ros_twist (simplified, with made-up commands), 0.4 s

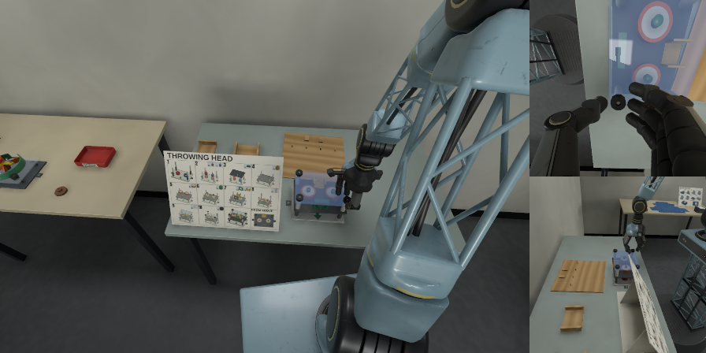R 462 -159 974, 0 0 -100, 98 -21 0, 34, tips 0 -30 176, 30 27 178, 0 27 178, -30 27 178. Base. Camera 15 195 1714, 61 -8 -79, -12 -99 0

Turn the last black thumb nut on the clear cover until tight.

twist: {linear: {x: 0.003, y: -0.002, z: 0.000}, angular: {x: 0.00, y: 0.00, z: 1.99}}
gripper: {position: 0.034}
thumb: {thumb_x: 0.000, thumb_y: 0.000, thumb_z: 0.000}
index: {index_x: 0.000, index_y: 0.000, index_z: 0.000}
middle: {middle_x: 0.000, middle_y: 0.000, middle_z: 0.000}
ring: {ring_x: 0.000, ring_y: 0.000, ring_z: 0.000}
cmd_vel: {linear: {x: 0.000, y: 0.000}, angular: {z: 0.000}}
